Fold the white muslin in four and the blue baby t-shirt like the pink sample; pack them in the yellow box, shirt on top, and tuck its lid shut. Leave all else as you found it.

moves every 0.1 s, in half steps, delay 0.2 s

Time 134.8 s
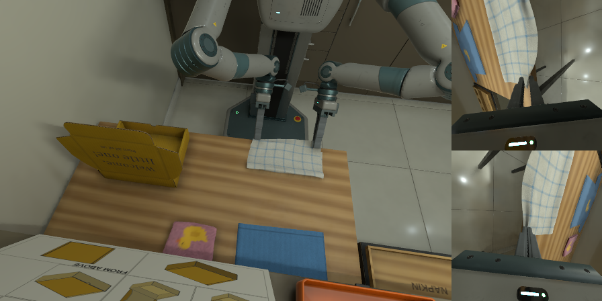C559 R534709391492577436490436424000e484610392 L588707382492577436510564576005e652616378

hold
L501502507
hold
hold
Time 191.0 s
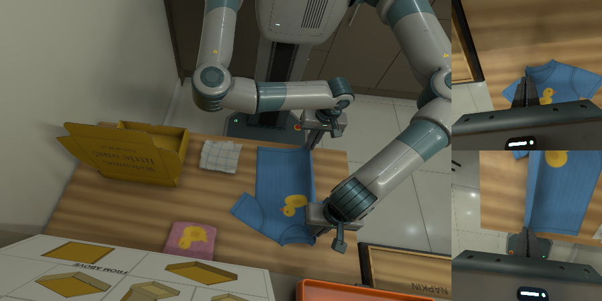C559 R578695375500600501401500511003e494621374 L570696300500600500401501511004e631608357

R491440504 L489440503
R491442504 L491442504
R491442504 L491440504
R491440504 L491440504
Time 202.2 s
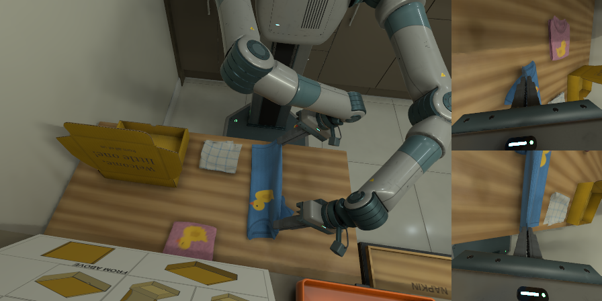C559 R552696379441580508421440511003e515603372 L543696304440580508421440511003e639628361

R523520499501500514500 L521518500501500514500
R522518498501500514500 L523516499501500514500
R522516498501500514500 L523516499501498514500
R521516500 L523514499
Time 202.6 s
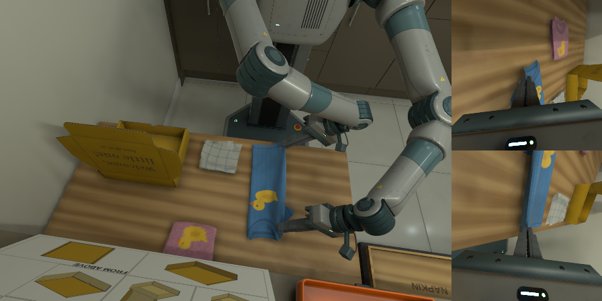C559 R557700378433574509427433510003e527609374 L547700304433574509427433510003e644635364

R522514501 L522514501501500507500
R525512500 L523512499
R525512500 L525512500
R526512499 L524512498
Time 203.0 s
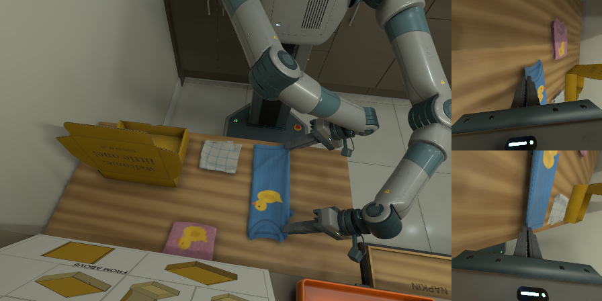C559 R560703378430571509430429509003e533612375 L550702303430571509430429510003e646638365

R522510498e520526509 L524510498
R519508499e516526509 L519508499
R514506499 L513504501
R509504500 L508502502
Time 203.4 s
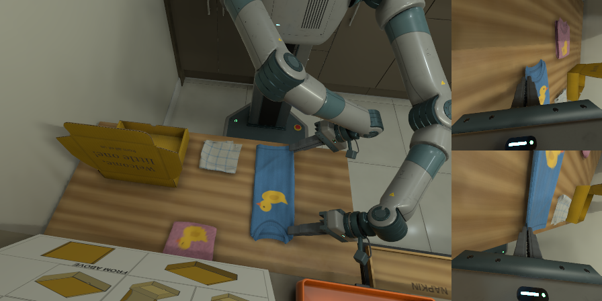C559 R565705377430571509430429509003e537616377 L555705302429570509430429510003e648639366

hold
hold
hold
hold
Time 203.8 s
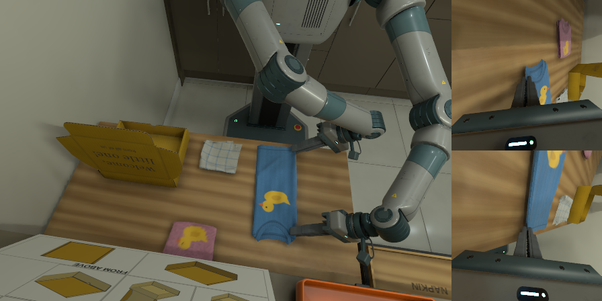C559 R566706377430571509430430509003e538617378 L556706302430570509430429510003e649639367

hold
hold
R496498503 L495496502
hold
hold
R496498503
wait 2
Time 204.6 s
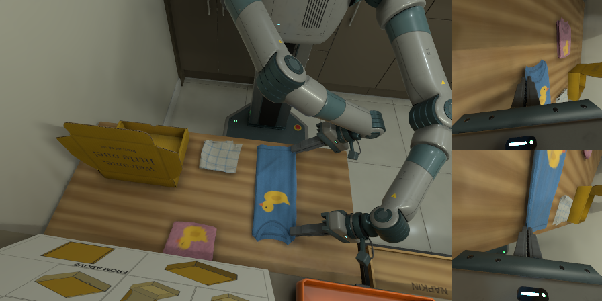C559 R566706377430571509430430509003e538617378 L556706302430570509430429510003e648639366

L498498503
R499496502500500500510 L498498503500500500510
R499496502500500500505 L498496503500500500505
R501494503500500500505 L501494503
R501492503 L501492503500500500507
R503488502 L504488500501500498509
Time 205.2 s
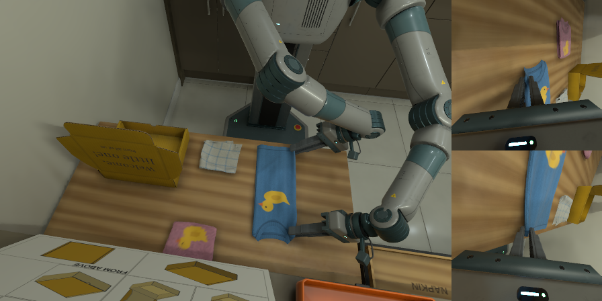C559 R566705377430571509430430509007e538617378 L556706302429570509430429510007e648639366

R511484501499500497500 L511482501500500496500
R519476499499500493504 L519474499
R529468498499500490500 L528466500499500493500
R534462496499500490500 L533460498499498493504
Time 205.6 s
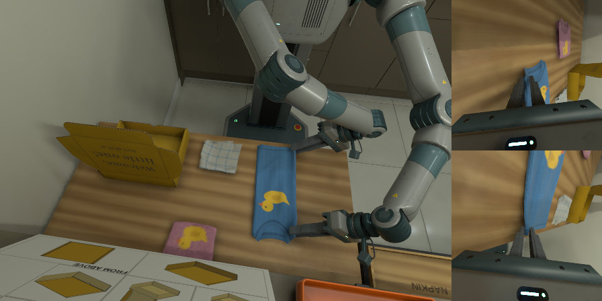C559 R567704377431571509429430509018e539616377 L557704302430571510430430510016e649638366

R531462497499500490500 L533462498499498493500
R522466498498504487506 L528468500502496492504
R507472499493510480500 L520472502507490492500
R492478498490516474503 L511478504512484491503
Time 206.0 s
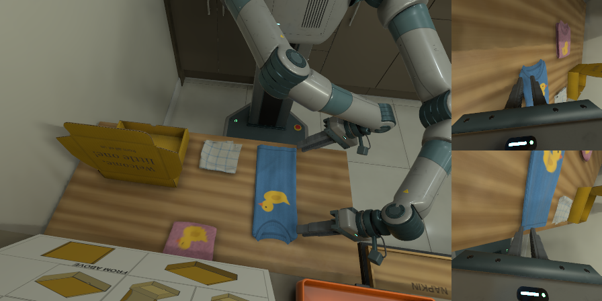C559 R572699376434575509426434510018e539612377 L561699301433573509427432509020e653634366

R479480497488518468500 L507482508515478490500
R468480496488520468504 L506482510518476489504
R460480494489520466500 L508484514518476489500
R454482492489522466504 L507484516518476489504
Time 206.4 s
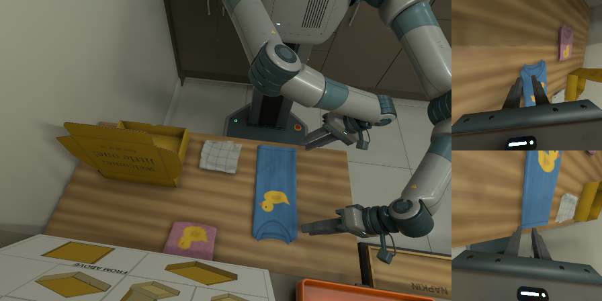C559 R571695375447584509418446519031e525606373 L564695302436576507423436498031e657629366

R447484488489522466500 L506486517518476489500
R444486489489522466503 L505486519518476489503
R442486485489522466500 L504488521518476489500
R443486484489522466504 L506488522518476489504
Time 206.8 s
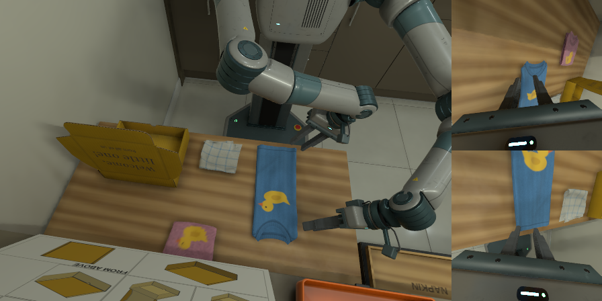C559 R565692374463592508413462531035e509603371 L566693303439579507421441483035e659627365

R444488482488520468500 L505490524518476489500
R447490484488520468504 L504492525518476489504
R453492482488520468500 L504494525518476489500e499476493
R458496481490524469500 L502494524516476488500
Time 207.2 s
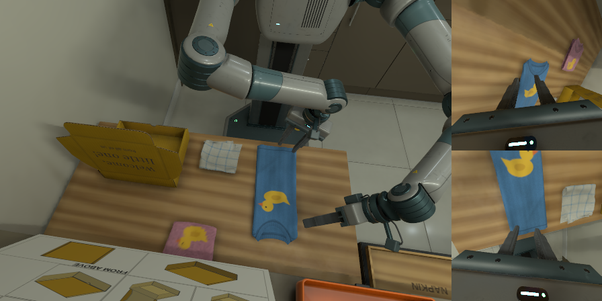C559 R555690371484599505412484545046e481602374 L567691307444582507421449464046e661622365

R463498477496532475500 L501498526518472489500
R468502475502538480500 L499500530517470491500
R470504472504542484500 L499502534517468491500
R472506468506542485500e447520525 L497504537516468493500
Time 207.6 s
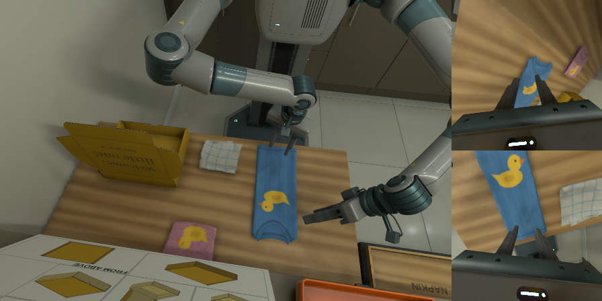C559 R548690367501600501418500558046e464604380 L567691311448585507425458448046e663618365

R470508463506544485500e452516524 L494506540516468493500
R469512462506544485500 L492508543516468493500
R470514460506544485500 L490510547517466491500
R471512458506544485500 L491510548517466491500
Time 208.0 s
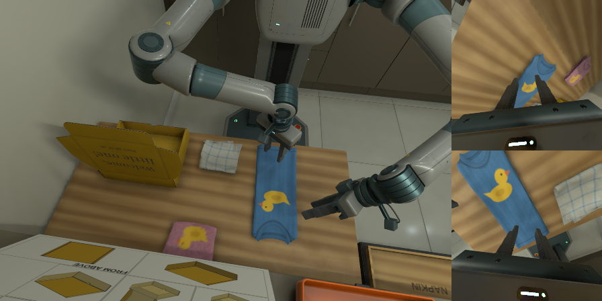C559 R543691361510599503435504576046e456607384 L567692316451587505435467432046e665616366

R474514456506544485500 L489510549517466491500
R474514456506544485500 L490512550517468491500
R476516457506544485500 L489512549516468493500
R475514458505542487500 L490512547516468493500
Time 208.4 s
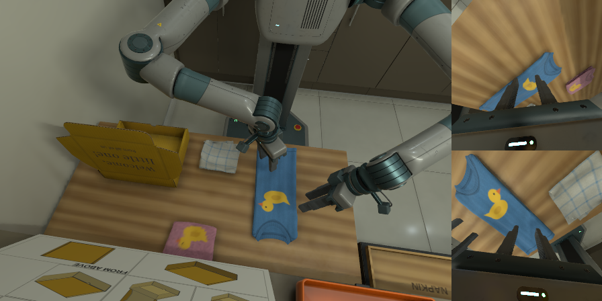C559 R539694354519598503456505590046e450611388 L565694324454589504448477418046e666614366

R478514462505542487500 L489512544517468491500
R481512464505542487500 L491510541517466491500
R484512468506544485500 L490508538517466491500
R485512473506544485500 L493508533516466493500
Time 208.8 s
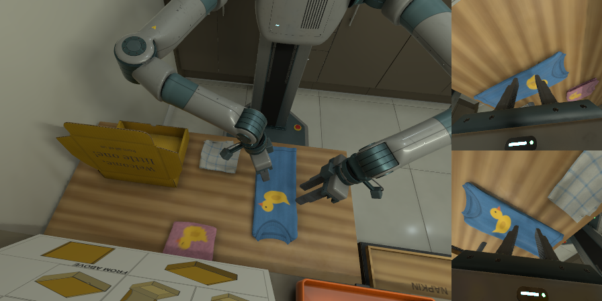C559 R535696347527596501480504598046e445615391 L563697331458591504463487408046e665613365

R488508477506544485500 L493506528516468493500e483490493
R490504481505538487500 L495504520516472493500
R494502490502526492500 L497500514510482494500
hold
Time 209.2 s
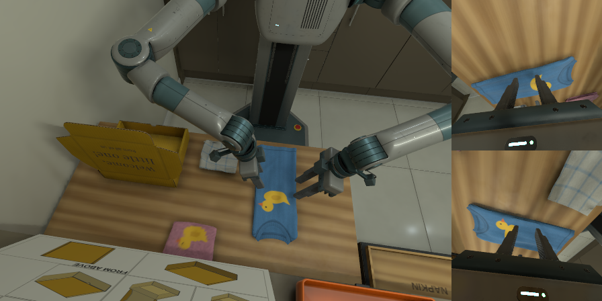C559 R532698342535594497505501600046e441619394 L562698336461592505481497402046e663611364

L501500503
hold
R499498502500500500500
R499498502
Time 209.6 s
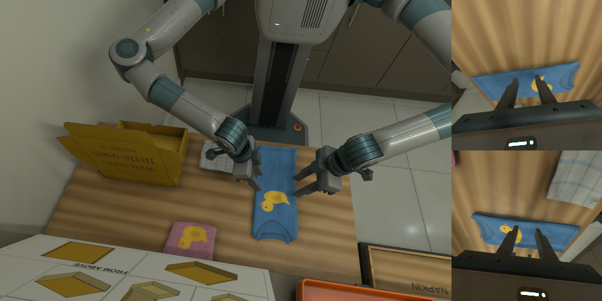C559 R532698341537593495513500599046e440619395 L562698337463593506487501401046e662610364

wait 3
L501498503
R503498502 L503498504
hold
hold
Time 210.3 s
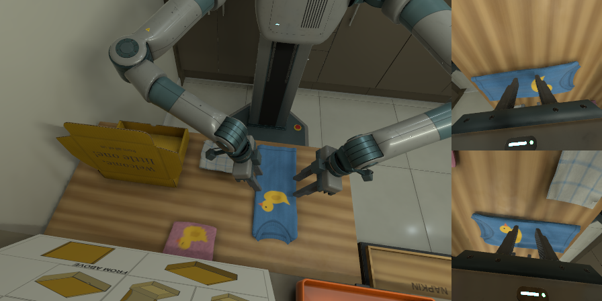C559 R532698341537593495513500599046e440619395 L562699337463593506487501401046e662610364

L502498501
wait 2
R502504501 L499504502500498500500
R503512502 L496512503
R506520501 L494520503
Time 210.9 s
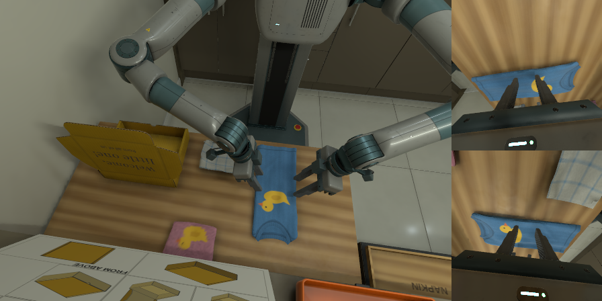C559 R532699341537593495513500599046e441619395 L562699337463593505487501401046e663611364

R506524501500498500500 L493524505
R507526499 L493526505500498500500
R507526499 L493526505
R507524499 L494524503
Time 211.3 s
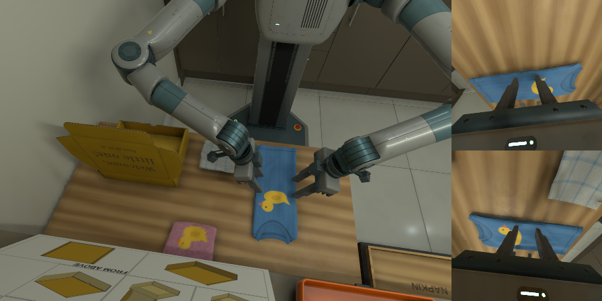C559 R533702341537593495512500599046e442622395 L561702337463593505488501401046e661613364

R506520501498498499500 L494518503499498502500
L496510503
hold
L501500503
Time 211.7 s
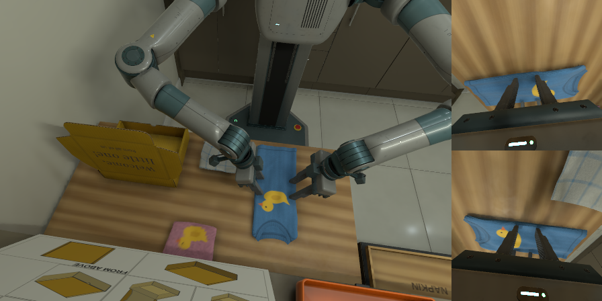C559 R534706341537593496512500599046e443624394 L560706337463593505489501401046e660615364

L501500503
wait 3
R501500503 L499500502
R502506501 L499504502
R503510502 L496508503
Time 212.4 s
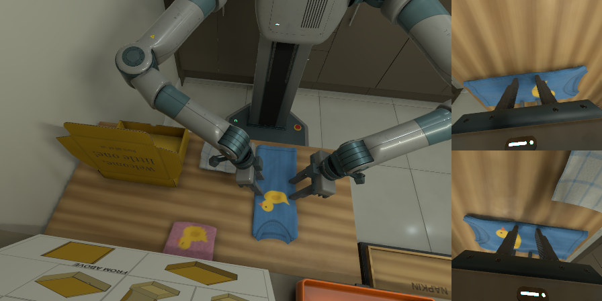C559 R534706341538593495511500599046e443624395 L560706337462592505489500401046e661615364

R503510502 L496508503
R503508502 L498508503
R503508502 L499506502
L499506502
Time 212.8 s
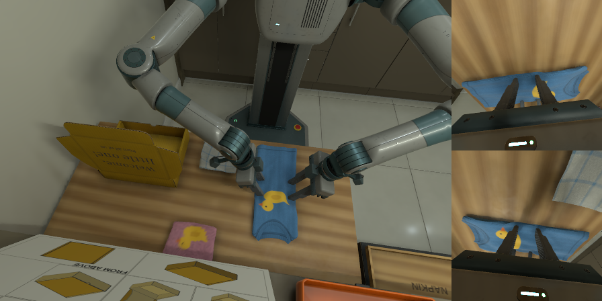C559 R535708341538593495511501599046e443625394 L560708337462592505489501401046e660616364

hold
R502506501499500502490 L499506502500500500490
R502506501500500500490 L499504502501500498490
hold
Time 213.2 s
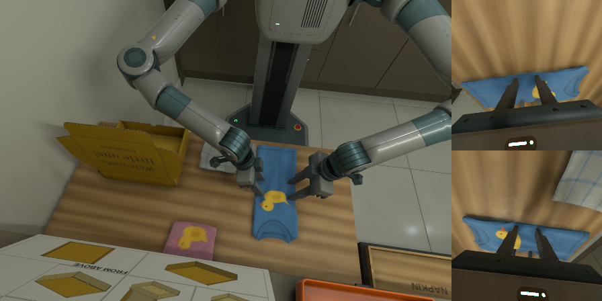C559 R535708341538593495511501599036e444625394 L559708338462592505489500401036e659617364

hold
R501506503500500500492 L499506502500500500492
hold
L501504503
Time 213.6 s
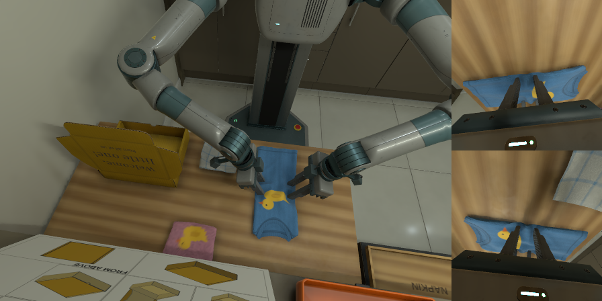C559 R535708341538592495511500599029e444625394 L559708338463593505489501401034e659617364

hold
R501506503499500502492 L501504503500500500492
hold
L502506501
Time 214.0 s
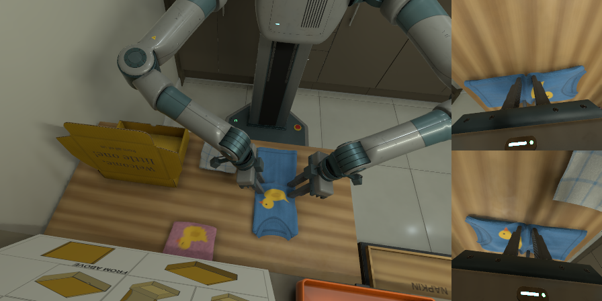C559 R535708341538593495511501599021e444625394 L559708338462593505489501401021e659617364

hold
R501508503500500500492 L502506501500500500492
hold
R499506502
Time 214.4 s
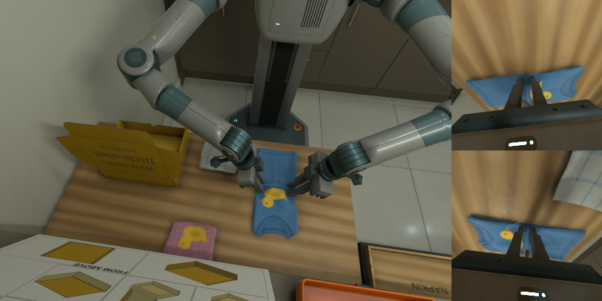C559 R535708341537593495511501599014e444625394 L559708338462592505489501401013e659617364

hold
R501508503502500501494 L502506501498500499495
hold
R501506503 L502504501
hold
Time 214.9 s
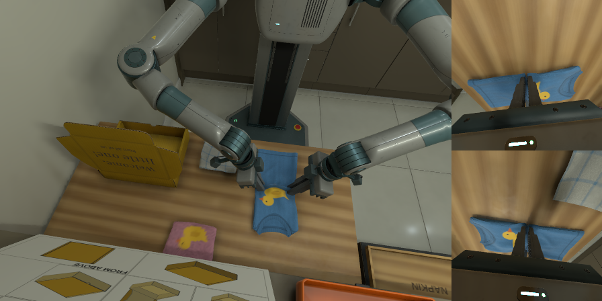C559 R535708341537593495511501599008e444625394 L559708338462592505489500401008e659617364

L502506501
R501508503
hold
hold
R501506503 L502504501
hold
L502506501
R501508503
hold
hold
R501506503 L502504501
hold
R501508503 L502506501
hold
hold
R501506503
hold
R501508503
L502504501
hold
R501506503 L502506501
hold
R501508503
hold
hold
L502504501
R501506503
L502506501
R501508503
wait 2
R501506503
hold
R501508503
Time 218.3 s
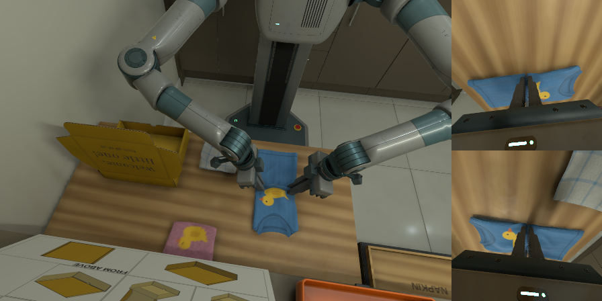C559 R535708341537593495511500599008e444625394 L559708338462592504489500401008e659617364

hold
L502504501
hold
L502506501
R501506503
hold
hold
R501508503
hold
L502504501
hold
L502506501
hold
hold
R501506503
hold
R501508503
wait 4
R501506503 L502504501
R501498503 L502496501
R501488503500502500500 L502486501501500498500
R499476502 L501474498
R499466502 L501462498500500500495
R500456500 L501454498500500500500
R500452500 L502452501
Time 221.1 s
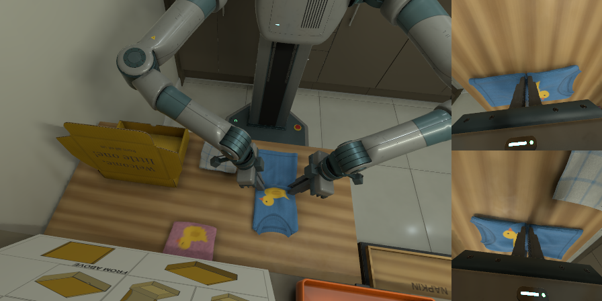C559 R535705340537593495512500599008e443624394 L559705337463593505489501401005e660615363

R498450499 L501450498
R498450499 L501450498
R498448499 L501448498
R498448499 L501446498
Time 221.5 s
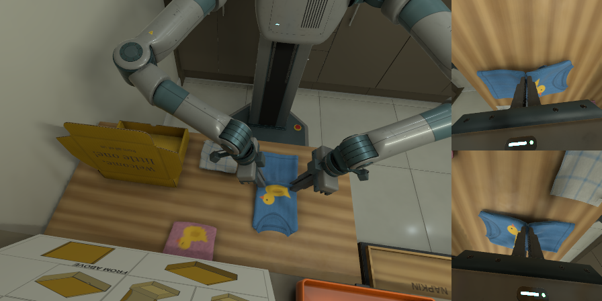C559 R535697340537593495512501599007e442620394 L560697337463593505489501401005e661611363

R499448497 L500446496
R499450497 L500450496501502498500
R500450496 L499450493
R499450493 L500450491
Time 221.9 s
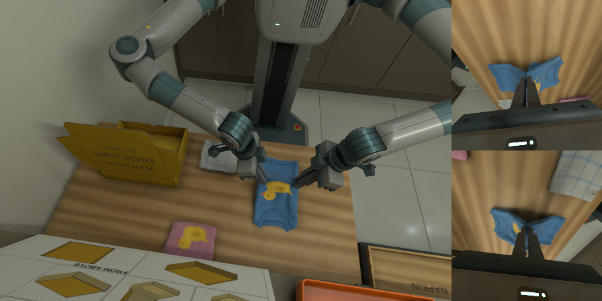C559 R534689339537593495512500599007e442616394 L560689336463593505488501401005e662606363

R499448490 L499448490e495472497
R498448487e506484494 L498446487e492470498
R498446483e511466488 L498446483
R497444480e510468490 L497446480
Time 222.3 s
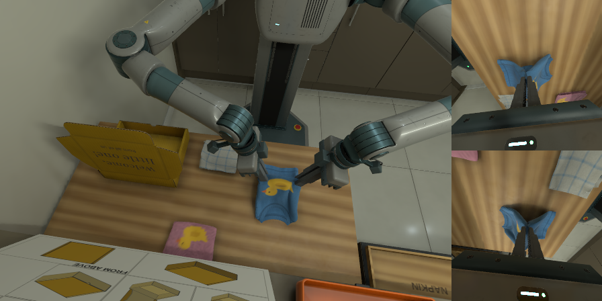C559 R534681338537593495512500599007e442612393 L559681334463593505488501401005e661602363

R498446476e514468487 L498446476
R498448476500502500500 L498448476
R497452473 L497452473
R495456472 L495456472
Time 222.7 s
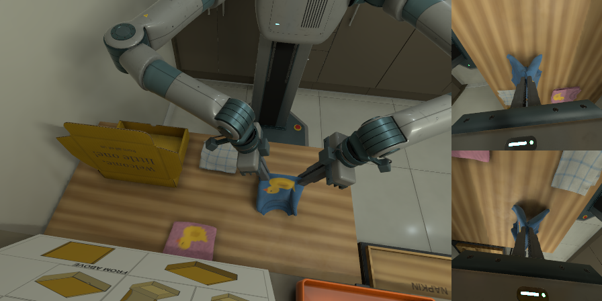C559 R534673334537593495512500599007e443606392 L559672330463593506488501401005e660597363

R496464470 L495464472
R496472470 L496472470
R497478469 L496478466
R496482463 L496482463
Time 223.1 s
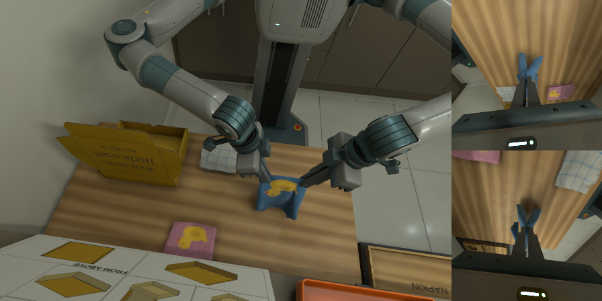C559 R533667329537593495513500599007e445603390 L558666325464593506488501401005e657595362

R493486459 L495486460
R494488458 L494488458
R495490460 L495492460497498501500
R496492466 L495492468
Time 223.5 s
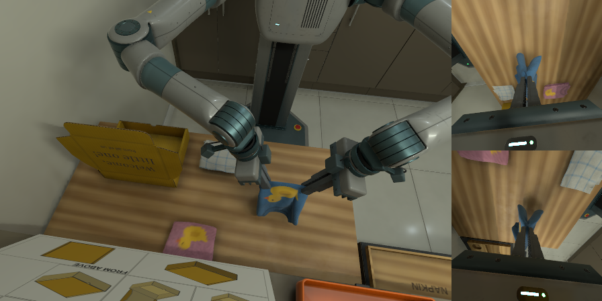C559 R532664322537593495513500599007e449603388 L557664318463593506488501401005e653595361

R497494480 L497494480
hold
hold
hold
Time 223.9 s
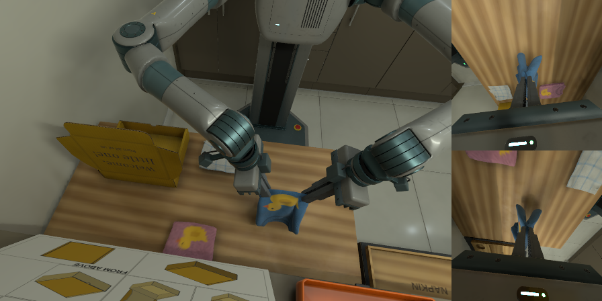C559 R531664317537593495513500599007e451602386 L557663314463593505488501401005e651595360

L501498503
hold
hold
hold
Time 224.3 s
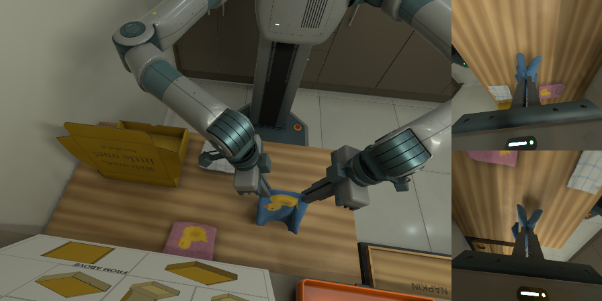C559 R531663317537593495513500599007e451602386 L557663314463593505488500401005e651595360

hold
hold
R498500492 L499500493
R497500480 L499502481501502498500
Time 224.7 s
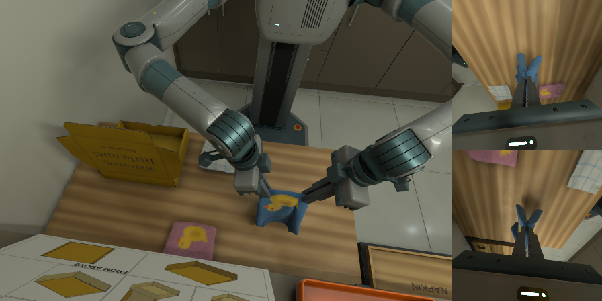C559 R531663317537593495513500599007e451602386 L557663314463593505488500401005e651595360

R497502469499500502500 L497504469
R495504460 L497506461
R496506459 L496506459498500499500
R495506460499500502500 L497506461
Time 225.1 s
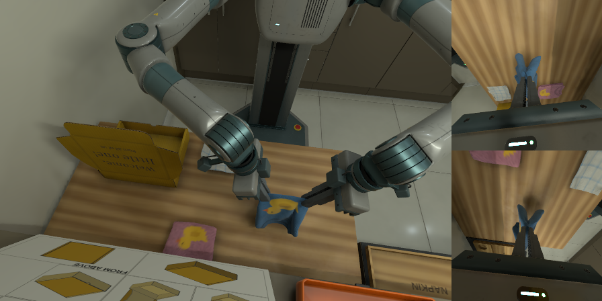C559 R531664313537593495513500599007e454603385 L556664309464593506488501401005e647596359

R494506469 L497508469498500499500
R497508477 L498508478
R497510489496500503500 L498512492497500498500
R500512500 L501512503494500499500
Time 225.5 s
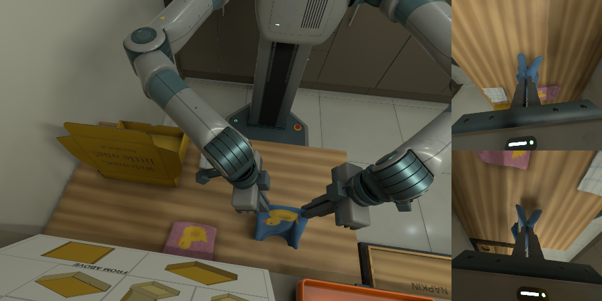C559 R530665307536593495513500599007e459604382 L555666303464593506487501401005e642598358

R502516513494500503500 L502516513491500500500
R502518522492500502500 L504518521
R503522527492500502500 L505522528492500502500
R503524531493500501500 L503524531e523508504
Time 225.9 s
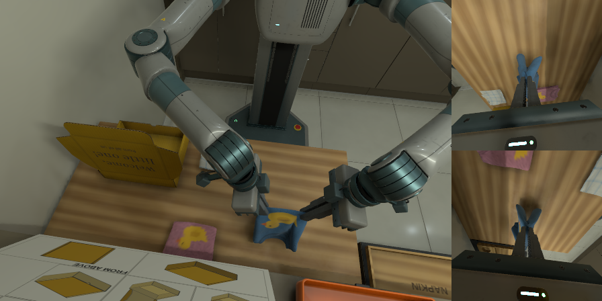C559 R530668307535593492512504599007e457605383 L556668304465593502487497401005e644598359

R504526534493500501500 L505526535493500501500
R506526538493500501500 L504526537493500501500
R505526540493500501500 L506526538493500501500
R506524538493500501500 L506524538492500502500
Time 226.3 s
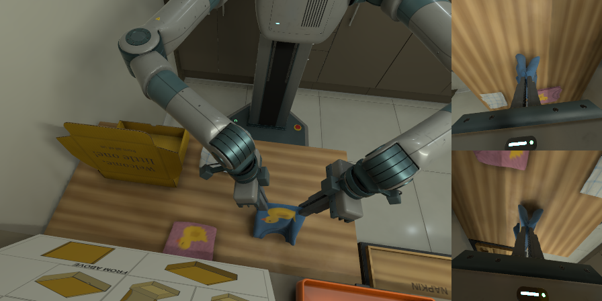C559 R530673312534593488513508599007e452606386 L556673309464593498487493401005e650599360

R504522537490500501500 L504522537492502502500
R504522537488500500500 L504520537489502503500
R504520537487498502500 L504518537487500502500
R503518539486500501500 L506518538486500501500
